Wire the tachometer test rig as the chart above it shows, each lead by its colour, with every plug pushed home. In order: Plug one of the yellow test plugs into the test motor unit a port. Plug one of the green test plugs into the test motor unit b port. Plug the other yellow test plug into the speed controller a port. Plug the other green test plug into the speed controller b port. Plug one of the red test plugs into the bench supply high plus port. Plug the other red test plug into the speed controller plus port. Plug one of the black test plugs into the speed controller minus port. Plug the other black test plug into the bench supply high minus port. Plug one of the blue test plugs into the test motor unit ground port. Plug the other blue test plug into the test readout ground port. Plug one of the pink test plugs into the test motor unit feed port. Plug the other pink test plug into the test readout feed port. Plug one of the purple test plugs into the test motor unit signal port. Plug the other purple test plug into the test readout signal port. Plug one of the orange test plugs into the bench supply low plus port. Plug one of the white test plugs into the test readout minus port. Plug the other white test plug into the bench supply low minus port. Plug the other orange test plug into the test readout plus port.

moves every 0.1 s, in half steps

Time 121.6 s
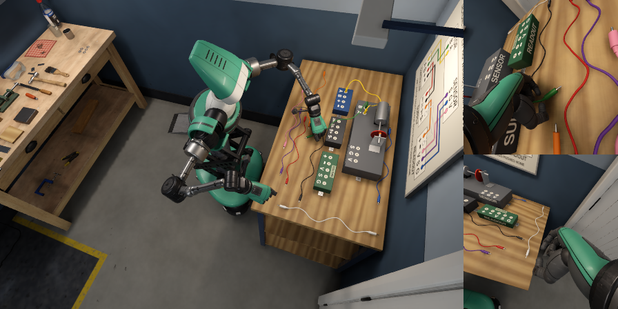C560 R502778367513594532590502457009t517530606i518564608m506543574r490540566l478539559e402777373 L578835469509599505479497598009t517470606i518436608m506457574r490460566l478461560e541784570

hold
hold
hold
Lt500495500i500505500
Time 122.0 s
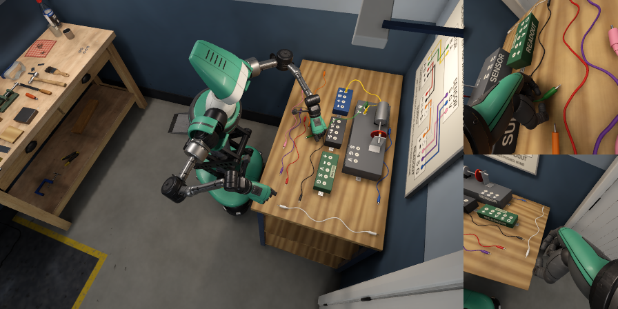C560 R502778367513594532590502457009t517530606i518564608m506543574r490540566l478539559e402777373 L578835469509599505479497598009t517470606i518436608m506457574r490460566l478461560e541784570

hold
Li500505500
L500500500i500505500
Li500505500
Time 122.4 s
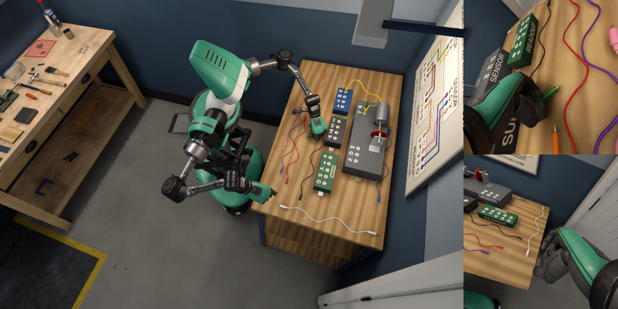C560 R502778367513594532590502457009t517530606i518564608m506543574r490540566l478539559e402777373 L578835469509599505479497598001t517465606i518442608m506457574r490460566l478461560e541784570

Lt500499500i500505500
Lt500498500i500505500
Lt500497500i501505499
Lt500497500i501505499
